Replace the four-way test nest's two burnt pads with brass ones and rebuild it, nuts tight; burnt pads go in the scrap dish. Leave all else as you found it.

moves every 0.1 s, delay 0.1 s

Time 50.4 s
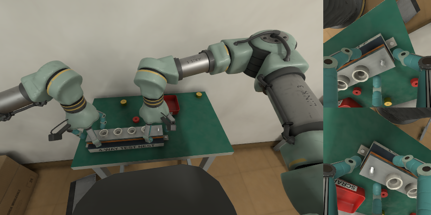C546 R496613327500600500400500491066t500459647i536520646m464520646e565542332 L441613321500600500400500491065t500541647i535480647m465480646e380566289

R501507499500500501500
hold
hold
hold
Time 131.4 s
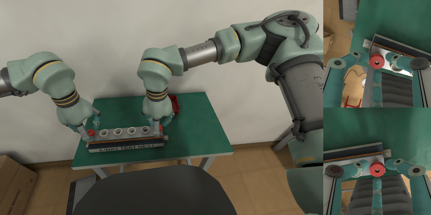C546 R499607327500600500588500453036t500473647i522513647m477513647e567532329 L438607322500600500548500588036t500526647i523487647m477487647e378546286

R501499499500421500500 L501499499500421500500
R501498499500421500500 L501499499500421500500
R501499499500422500500 L501498499500421500500
R501498499500422500500 L501499499500422500500
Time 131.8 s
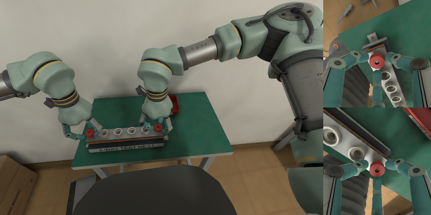C546 R499607327500600500594500534036t500473647i522513647m477513647e566529329 L438607321500600500467500595036t500526647i523487647m477487647e377551286

R501499499500421500500 L501499499500422500500
R501499499500421500500 L501499499500422500500
R501499500500421500500 L501499499500421500500
R501498499500421500500 L501499499500421500500
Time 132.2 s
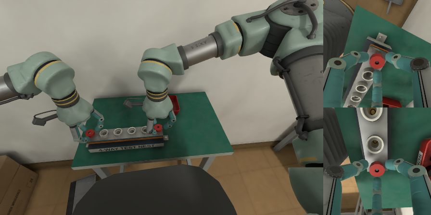C546 R499607327500600500529500596036t500473647i522513647m477513647e565525328 L438607322500600500405500531036t500526647i523487647m477487647e378558287

R501499499500421500500 L501498499500421500500
R500499499500421500500 L501498499500421500500
R500499499500425500500 L501498499500425500500
R500499499500444500500 L501499499500444500500
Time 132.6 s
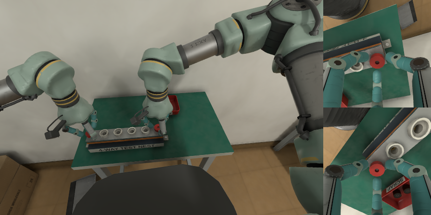C546 R499607327500600500450500587036t500473647i522513647m477513647e565523327 L438607321500600500413500451036t500526647i523487647m477487647e379564288

L501499499500467500500
R501499499
R501499499500495500500 L501499499500495500500
hold
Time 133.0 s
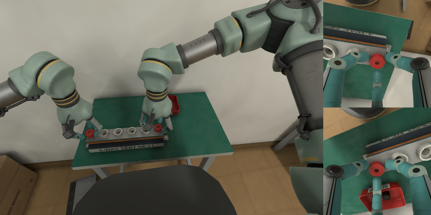C546 R499607327500600500427500569036t500473647i522513647m477513647e564523327 L438607321500600500430500428036t500526647i523487647m477487647e380566288

hold
hold
R501500499t500504500i496498500m504498500 L500500499t500496500i496502500m504502500
R501502499t500505500i495497500m505497500 L500502499t500495500i495502500
R501503499t500505500 L500503499t500495500i495502500m504502500
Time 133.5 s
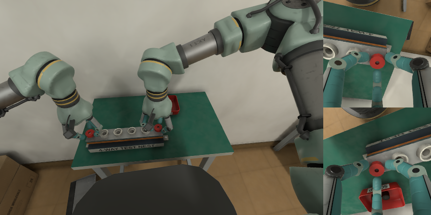C546 R499607327500600500427500568033t500475647i521512647m479512647e564523327 L438607321500600500431500428033t500524647i521488647m478488647e380566288

Rt500505500i495497500m505497500 Lt500495500i495503500m504502500
Rt500505500i499500500m505497500 Lt500495500i499500500m504502500
R501500499500504500500t500503499i496498498m504498498 L501500500500504500500t500501500m504503500
R501500500500523500500t500508496i488493494m512493494 L501500500500523500500t500496498i494504497m505503498
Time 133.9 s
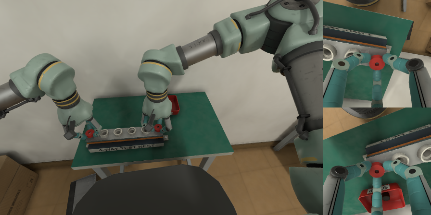C546 R499608327500600500427500568025t500479647i518511647m482510648e564523327 L438608321500600500431500428026t500520647i519489647m482489647e379566288

R501500500500546500500t500514493i480488489m519489489 L501500500500545500500t500490495i486509493m512507494
R501500499500564500500t500511495i484491492m514491492 L501499499500564500500t500483492i479512488m518510489
R501499499500574500500i485493492 L501499499500574500500t500483492i479512488m519510489
R501499499500577500500m512491493 L501499499500577500500
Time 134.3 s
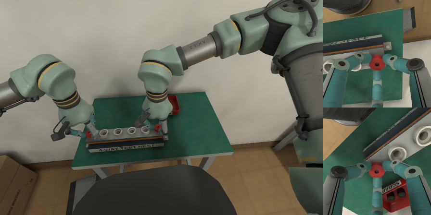C546 R499608327500600500473500596023t500480646i517509646m484510646e565525328 L438608321500600500403500474023t500520646i517490646m483491646e379562287

R501499499500578500500 L501498500500578500500t500485493i482510490m518509490
R501499499500579500500e502507502 L501498500500579500500t500487495i484509492m516508492
R501499499501579500500 L501498500500579500500t500489495i486508493m514507493
R501499499501579500500 L501499499500579500500
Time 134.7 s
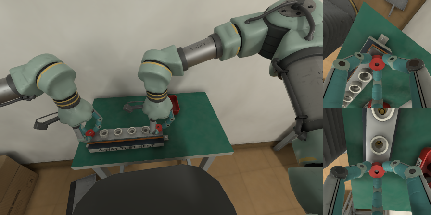C546 R499608327500600500543500590023t500480646i517510646m484510646e565527328 L438608322500600500410500545023t500520646i517490646m483491646e378558287

R500499499501579500500t500511495m514490492 L501499499500579500500t500487494i483510491m515508491
R500499499500579501500t500510495i486492493m513490492 L501499499500579500500t500485493i481511490m517509490
R500499499500579501500t500511495i485492492m514490492 L501499499500579500500t500484492i480512488m520510488
R501499499500579501500t500512494i483490491m516488490 L501499499500579500500
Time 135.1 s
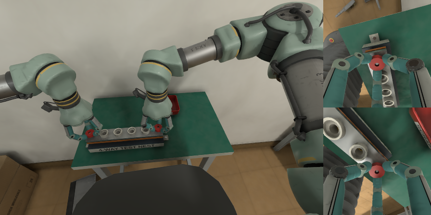C546 R499608327500600500598500519023t500480646i517510646m484510646e566530329 L438608322500600500482500598023t500519646i517490646m483491646e378551286

R500499499500579500500t500514494i481489490m518487489 L501498499500579500500t500487494i483510491m517509491
R500499499500579500500t500515493i480489489m519487488 L501498499500579500500t500488495i485509492m514508492
R500499499500579500500 L501498499500579500500t500487494i483510491m517509491
R500499499500579500500 L501499499500579500500t500485493i481511489m519510489
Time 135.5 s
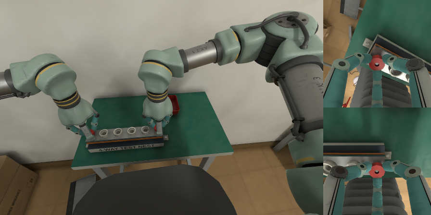C546 R499608327500600500586500449023t500481646i517510646m484510646e567532330 L438608322500600500552500585023t500519646i517490646m483491646e378547286

R500499500500579500500 L501499499500579500500t500484493i480512489m520511489
R500499500500579500500 L501499499500579500500t500489495i486509493m514507493
R500499500500579500500 L501498499500579500500t500488495i485509492m515508492
R500499500500579500500 L501498499500579500500t500487494i483510491m517509491
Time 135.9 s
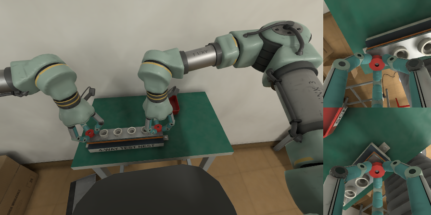C546 R499608327500600500511500401022t500481646i517510646m484511646e568538331 L438608322500600500600500509023t500519646i517490646m483490646e378542286

R500499500500579500500 L500499499500579500500t500488495i485509492m515508492
R500499500500579500500m517486489 L500499499500579500500t500489495i486509493m514507493
R501499500501579500500 L500499499500579500500t500487494i484510491m517508491
R501499500500579500500 L500499499500579500500t500489495i486509493m515507493
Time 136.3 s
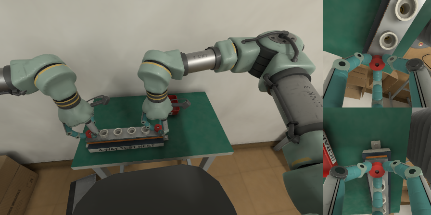C546 R499608327500600500442500418022t500481646i517510646m484510646e568542331 L438608322500600500580500441023t500519646i517490646m483491646e379539285

R501499500500579500500 L500499499500579500500
R501499500500580500500 L501498499500578500500t500487494i484510491m516508491
R501499500500576500500t500512495i483490491m514487491 L501499500500575500500t500489495i486509493m514507493
R501499500500557500500t500514493i481489489m516486489 L501499500500556500500t500487494i484510491m516508491
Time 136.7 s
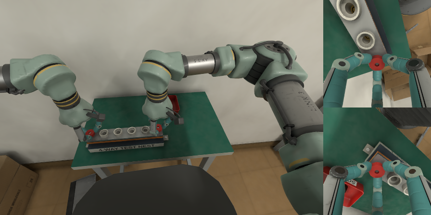C546 R499608327500600500401500488022t500481646i517510646m484510646e569548332 L438608322500600500511500401023t500519646i517490646m483490646e379535285

Rt500515493i480489489m517486489 Lt500489495i486509493m514507493
hold
L501498500500505501500t500487494i484509492m516508492
Lt500485493i482510490m518509490
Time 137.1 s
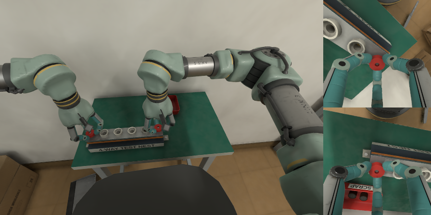C546 R499608327500600500404500527022t500480646i517510646m484510646e569552332 L438608322500600500473500404023t500519646i517491646m483490646e380533285

Lt500484492i480511489m520511489
hold
Rt500511495i485491492m513489492 Lt500488494i485509492m515508492
R501498499t500504499i495497498m505496498 L501497500t500496499i495503498m505503498
R501497499t500499500i501500500m499500500 L501496500t500501500i501500500m499499500
R501496499t500498500i501501500m498501500 L501495499t500502500i502499500m498499500
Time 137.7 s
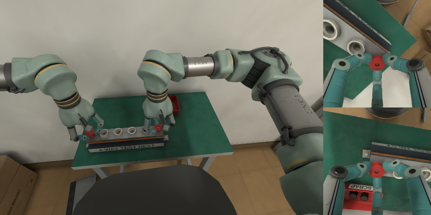C546 R499608327500600500404500527024t500479647i518510647m484510646e569551332 L438608322500600500472500404024t500520647i518491647m482491646e380533285

R501496499t500497500i502502500m497501500 L501495499t500503500i503498500m497498500
R501496499t500496500i503502500m497502500 Lt500503500i503497500m497498500
R501496499500496500500 L500496498500496500500t500504499i504497500m497497500
R501497499500477500500m497502500 L500497498500477500500
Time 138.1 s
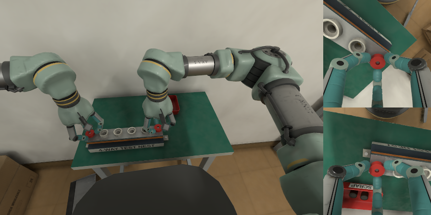C546 R499607327500600500404500527030t500476647i520512647m481511646e569551332 L438607322500600500472500404031t500524647i520489647m480489646e380533285

R501498499500455500500i502501500 L500498499500455500500t500501500m498499500
R501498499500436500500m498501500 L501499499500436500500
R501499499500427500500t500499500 L501499500500426500500m499500500
R501498499500423500500m499500500 L501499499500423500500
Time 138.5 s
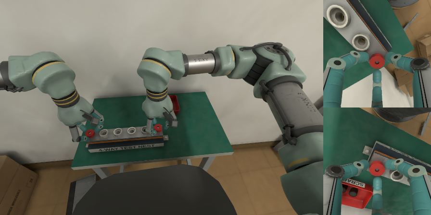C546 R499607327500600500400500492035t500474647i523513647m478513646e569548332 L438607322500600500506500400036t500526647i523487647m477487646e380534285

R501499499500422500500 L501498499500422500500e498509501
R501499499501421500500 L501499499500421500500
R500499499500421500500 L501498499501421500500
R501499499500421500500 L501499499501421500500
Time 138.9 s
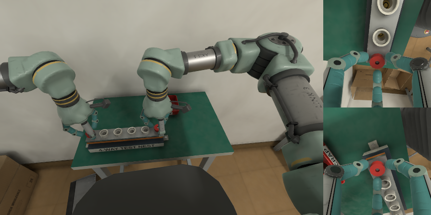C546 R499607327500600500437500422037t500473647i523513647m478513647e568542331 L438607322500600500577500436037t500526647i523487647m477487646e379537285

R501498499500421500500 L501499499500421500500
R501499499500421500500 L501499499500421500500
R501498499500421500500 L501499499500421500500
R501499499500421500500 L501498499500421500500
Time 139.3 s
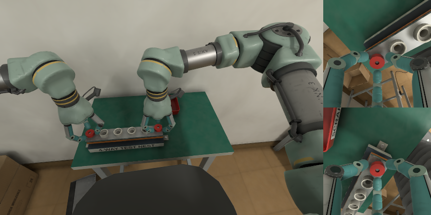C546 R499607327500600500515500401037t500473647i523513647m477513647e568537330 L438607322500600500599500514037t500526647i523487647m477487646e378541285

R500498499500421501500 L501499499500421500500
R501499499500421500500 L501498499500421500500
R501499499500421500500 L501499499500421500500
R501499499500421500500 L501499499500421500500
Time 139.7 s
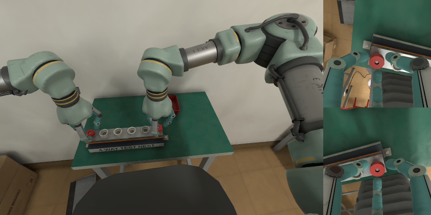C546 R499607327500600500588500453037t500473647i523513647m477513647e567532329 L438606322500600500548500588037t500526647i523487647m477487646e378546286

R501499499500421500500 L501499499500421500500
R501499499500422500500 L501499499500421500500
R501499499500422500500 L501498499500421500500
R501499499500421500500 L501498499500422500500
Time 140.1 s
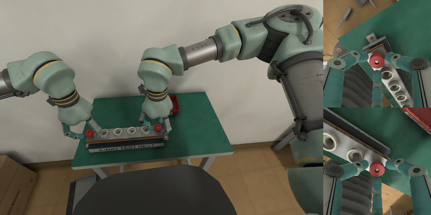C546 R499607327500600500597500524037t500473647i523513647m477513647e566529329 L438607322500600500478500597037t500526647i523487647m477487646e378550286

R501498499500421500500 L501499499500422500500
R501498499500421500500 L501499499500422500500
R501499499500421500500 L501499499500421500500
R501499499500421500500 L501499499500421500500
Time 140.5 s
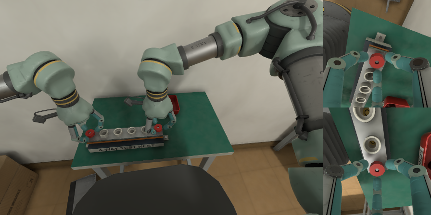C546 R499607327500600500548500587037t500473647i523513647m477513647e566526328 L438607322500600500413500550037t500526647i523487647m477487646e378555287

R501499499500421500500 L501499499500421500500
R501499499500421500500 L500499499500421500500
R500499499500425500500 L500499499500425500500
R500499499500444500500 L501499499500444500500
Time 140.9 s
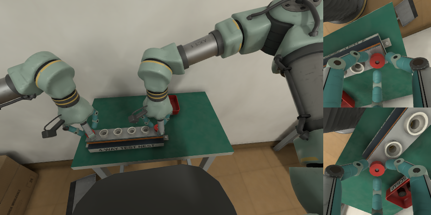C546 R499607327500600500459500591037t500473647i523513647m477513647e565524327 L438607322500600500408500460037t500526647i523487647m477487646e379562287

L501499499500467500500
hold
R501498500500495500500 L501498499500495500500
hold
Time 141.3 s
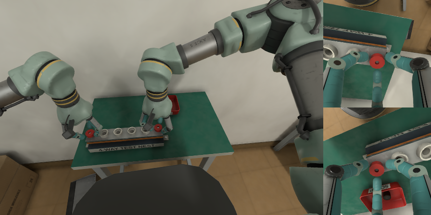C546 R499607327500600500428500569037t500473647i523513647m477513647e565523327 L438607322500600500430500429037t500526647i523487647m477487646e379564288

hold
R501499499
Rt500504500i496498500m503498500 L501499499t500496500i496502500m503501500
R501501499t500505500i495497500m504497500 L501501499t500495500i495502500m504502500
R501503499t500505500i495497500 L501503499t500495500i495502500
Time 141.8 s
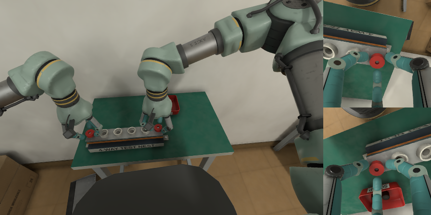C546 R499607327500600500427500568036t500474647i523513647m478513647e565523327 L438607322500600500431500428035t500525647i523487647m477487646e379564288

R501504499t500505500i495497500m504497500 Lt500495500i495503500m504502500
Rt500499500i495497500m504498500 Lt500497500i495503500m504502500
Rt500499500i499500500m504498500 Lt500500499i499501500m504502500
R501501499500504500500t500505498i495497497m504498498 L501501500500504500500t500494497i493505496m507504497
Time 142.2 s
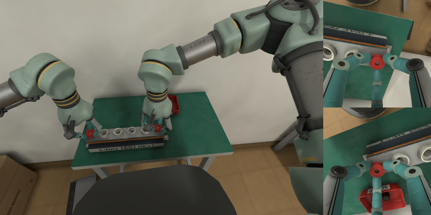C546 R499608327500600500427500568026t500478647i518510647m482510647e564524327 L438607322500600500431500428026t500520647i518489647m481489647e379565288

R501500499500523500500t500513495i487493493m511494494 L501501499500523500500t500487494i485509491m514508492
R501500499500545500500t500518492i479489488m519490489 L501501499500545500500t500482492i479512487m519511488
R501499499500564500500t500517492i478488487m520488488 L500500499500564500500i481512488
R501499499500574500500i478489488 L500499499500574500500m518510490
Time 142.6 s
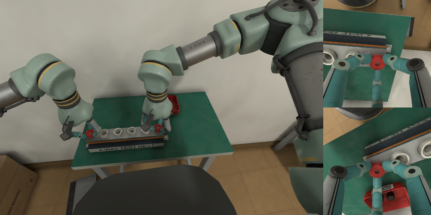C546 R499608327500600500447500585023t500480646i517509646m484510646e565525328 L438608322500600500415500448022t500519646i516489646m483490646e379563287

R501499500500578500500i478490488e502506502 L500499500500577500500i482513489
R501499499500579500500 L501499500500578500500
R501499499500579500500i478491488m518487489 L501499500500579500500
R501499499500579500500 L501499500500579500500
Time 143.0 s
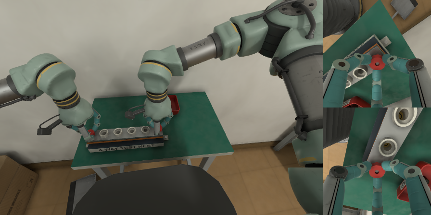C546 R499608327500600500524500597022t500480646i517508646m484510646e565527328 L438608322500600500403500525022t500519646i516489646m483490646e378557287

R501499499500579500500 L501499500500579500500
R501499499501579500500 L501499499501579500500
R501499499501579500500 L501499499501579500500
R501499499501579500500 L501499499500579500500
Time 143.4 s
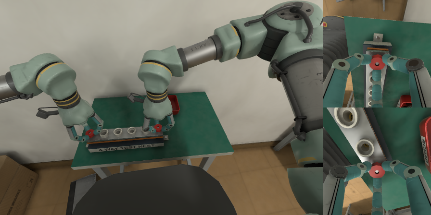C546 R499608327500600500588500548022t500480646i517509646m484510646e566529329 L438608322500600500453500588022t500519646i516489646m483490646e378551286

R500499499500579501500 L501499500500579500500i482514489m517512490
R500499499500579501500i478492488 L501499500500579500500
R500499499500579501500 L501499499500579500500
R500499499500579500500 L501499499500579500500
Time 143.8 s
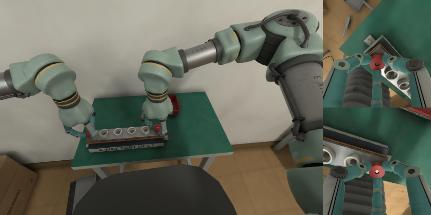C546 R499608327500600500595500468022t500480646i516509646m484510646e567533330 L438608322500600500533500594022t500519646i516489646m483490646e378546286

R500499499500579500500 L501499499500579500500
R500499499500579500500 L501500499500579500500
R500499499500579500500 L501499499500579500500
R500499499500579500500 L501500499500579500500i483515489
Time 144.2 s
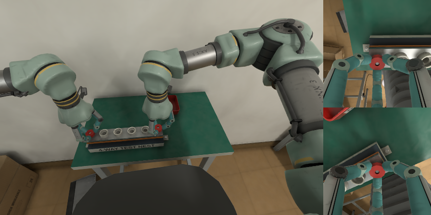C546 R499608327500600500540500408022t500480646i517509646m484510646e568537331 L438608322500600500592500539022t500519646i516489646m483490646e378542286

R500499499500579500500 L501499499500579500500
R500499499500579500500 L501499499500579500500
R500499500500579500500 L501499499500579500500
R500499500500579500500 L501500499500579500500
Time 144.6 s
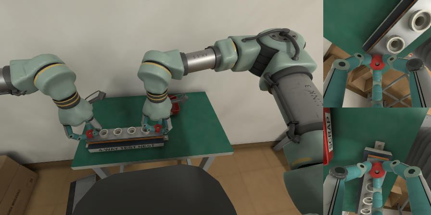C546 R499608327500600500460500408022t500480646i516509646m484510646e568543331 L438608322500600500591500459022t500519646i516490646m483490646e379538285

R500499500501579500500i477492488m519487488 L501499499500579500500
R500499500501579500500 L501499499500579500500
R500499500501579500500 L501499499500579500500
R500499500500575501500 L501499499500575500500
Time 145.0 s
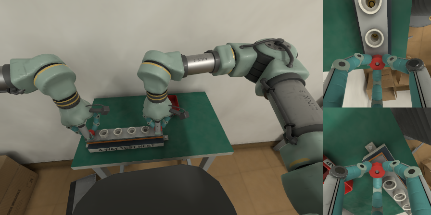C546 R499608327500600500409500458022t500480646i516510646m484510646e568547332 L438608322500600500541500409022t500519646i516490646m483490646e379536285

R500499500500556501500 L501499499500556500500
hold
R500499500500515500500i477493488m519488489 Li483516489
L501499499500505500500
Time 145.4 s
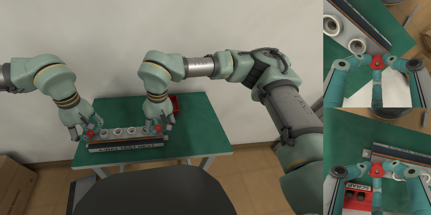C546 R499608327500600500403500522022t500480646i516510646m483510646e569552332 L438608322500600500476500403022t500519646i516490646m483490646e380533285

hold
hold
hold
R500497500t500512495i483494492m515491492 L501498499t500488495i487511493m514509493
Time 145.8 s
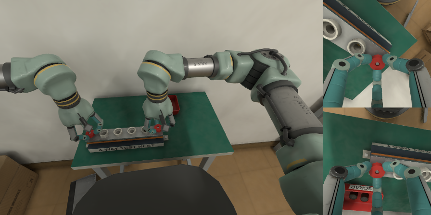C546 R499608327500600499404500527023t500480646i516510646m483510646e569553332 L438608322500600500472500404022t500519646i516490646m483490646e380533285

R500496500t500504499i494498498m505497498 L501497499t500496498i496504498m505503498
R500495500t500499500i501500500m499500500 L501496499t500501500i501500500m499500500
R501495500t500498500i502501500m498501500 L501495499t500502500i502499500m498499500
R501495500t500497499i502502499m497502499 L501495499t500503500i503499500m498499500
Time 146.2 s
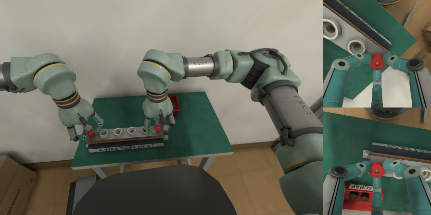C546 R499608327500600500404500527027t500478647i518511647m482510646e569552332 L438608322500600500472500404027t500521647i518489647m481489646e380533285

R501495499501496500500t500497499i502502499m497502499 L501495499501496500500t500504500i503498500m497498500
R501496499501477500500t500496499i504503499m496502500 L500496499500477500500t500504500i504498500m496498500e502498501
R501498499500454500500t500498500i504502500 L500497499500455500500m497498500e500502501
R501499499500435500500m498501501 L500498499500436500500
